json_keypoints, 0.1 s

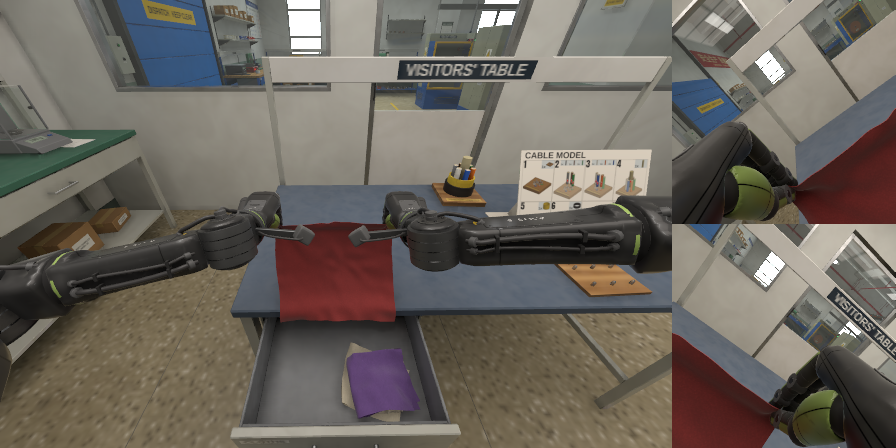R 565 -122 1004, 54 -1 -84, 84 0 54, 0, tips 14 41 124, 22 50 125, 5 48 125, -13 47 122, -27 49 110. L 566 134 1003, 53 0 -84, -84 0 -53, 0, tips 12 -42 124, 19 -49 125, 2 -50 126, -13 -47 122, -28 -49 110. Base. Head 0 36. Camera 110 0 1335, 81 0 -59, 0 -100 0
{"right": {"points": [499.7, -121.3, 1105.1, 556.4, -122.3, 998.9, 573.2, -122.2, 1009.7], "thumb": [14.3, 41.1, 124.5], "index": [22.1, 49.5, 125.4], "middle": [5.3, 47.9, 125.4], "ring": [-12.8, 46.7, 122.0], "little": [-27.1, 49.3, 109.5]}, "left": {"points": [502.1, 134.0, 1104.4, 557.9, 133.9, 997.6, 574.8, 133.9, 1008.3], "thumb": [11.7, -42.3, 124.3], "index": [19.1, -49.1, 125.1], "middle": [2.4, -49.5, 125.6], "ring": [-13.0, -47.3, 121.6], "little": [-28.0, -49.1, 109.5]}, "base": [0.0, 0.0, 0.000], "head": [-0.002, 0.629]}

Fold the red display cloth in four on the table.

{"right": {"points": [514.5, -121.4, 1093.7, 571.6, -122.3, 987.7, 588.4, -122.2, 998.6], "thumb": [17.2, 64.9, 113.9], "index": [19.3, 34.5, 118.4], "middle": [5.1, 41.0, 121.8], "ring": [-12.8, 47.1, 121.6], "little": [-27.1, 49.7, 109.5]}, "left": {"points": [516.9, 134.1, 1092.3, 573.0, 134.0, 985.7, 589.9, 134.0, 996.5], "thumb": [17.8, -67.4, 112.8], "index": [19.0, -33.5, 118.7], "middle": [5.1, -40.9, 121.0], "ring": [-12.9, -47.7, 122.0], "little": [-28.0, -49.0, 109.5]}, "base": [-0.2, 0.0, 0.000]}
